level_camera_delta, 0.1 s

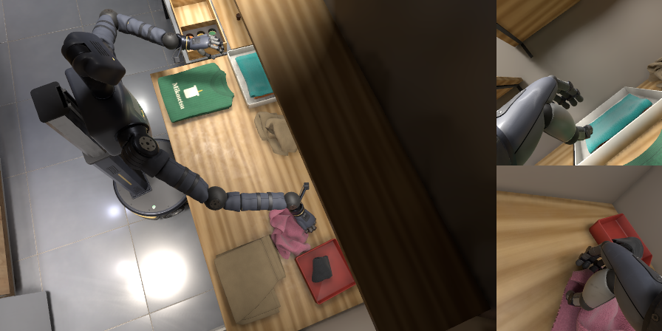R 358 1359 190, 1 100 -1, 81 -2 -58, 52, tips 15 16 124, 21 81 126, 4 85 125, -13 84 122, -27 85 109. L -65 1184 959, 71 71 1, -71 71 -2, 45, tips 15 -17 125, 21 -77 125, 4 -77 125, -13 -78 122, -28 -80 109. Base. Camera 2136, 7 95 32, 100 -7 0

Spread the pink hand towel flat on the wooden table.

R500501499500500500465t502523495i500487498m500490498r500493500l500493500 L500500500500500500501t500500500i500500500m500500500r500500500l500500500 B500500500
